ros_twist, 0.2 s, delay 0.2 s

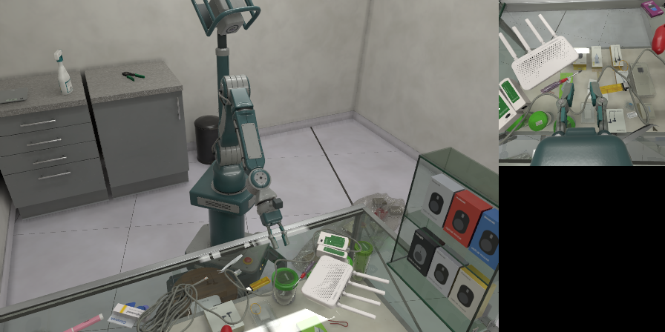R 386 -496 115, 55 -58 -60, -71 -70 2, 24. Base. Camera 587 -1352 937, -28 80 -53, 94 33 0

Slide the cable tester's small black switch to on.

twist: {linear: {x: -0.068, y: -0.086, z: -0.030}, angular: {x: 0.07, y: -0.06, z: -1.05}}
gripper: {position: 0.024}
cmd_vel: {linear: {x: 0.000, y: 0.000}, angular: {z: 0.00}}
